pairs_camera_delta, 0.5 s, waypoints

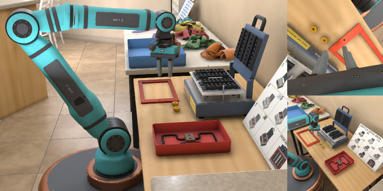R 91 -93 1654, 4 94 34, -90 -12 43, 36. Camera 639, -3 -94 -35

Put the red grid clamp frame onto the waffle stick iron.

position x=-100 y=+42 z=+81 rotation rx=-0.8 ry=-27.8 rz=-10.2
